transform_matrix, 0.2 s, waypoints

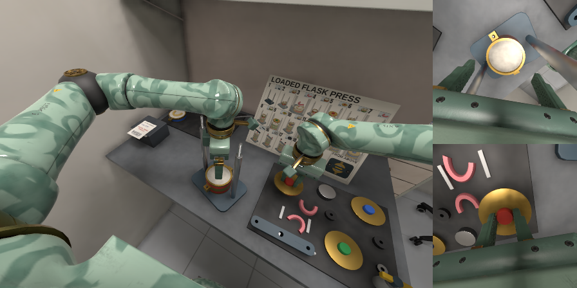R 487 -80 79, 0 -1 -100, 18 98 -1, 29. L 423 144 148, 1 1 -100, -94 -35 -2, 101. Base. Camera 134 32 537, 64 27 -72, 39 -92 0
right matrix: -0.983 0.182 0.001 0.487 0.182 0.983 -0.007 -0.080 -0.003 -0.007 -1.000 0.079; gripper: 0.029
left matrix: 0.351 -0.936 0.015 0.423 -0.936 -0.351 0.015 0.144 -0.009 -0.019 -1.000 0.148; gripper: 0.101
base: 0.000 0.000 0.000

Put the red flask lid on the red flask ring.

right matrix: -0.997 0.077 -0.006 0.440 0.077 0.997 -0.011 -0.073 0.005 -0.011 -1.000 0.090; gripper: 0.000
left matrix: 0.351 -0.936 0.007 0.424 -0.936 -0.351 0.012 0.144 -0.009 -0.010 -1.000 0.194
